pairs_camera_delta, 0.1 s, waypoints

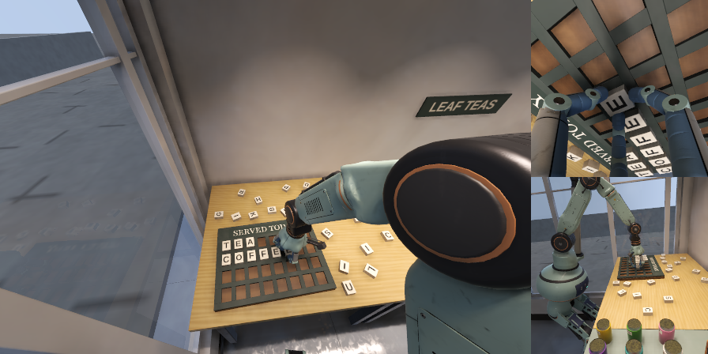R 85 269 648, -5 71 70, -77 42 -48, 31, tips 0 -25 146, 19 11 145, -21 11 145. Base. Camera 671, 0 -75 -66

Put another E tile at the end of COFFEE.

position x=+0 y=+0 z=+0 grip=-14 thumb thumb_x=+0 thumb_y=+7 thumb_z=-2 index index_x=-3 index_y=-3 index_z=-1 middle middle_x=+7 middle_y=-5 middle_z=-3 | base forward=+0 left=+0 turn_left=+0.0
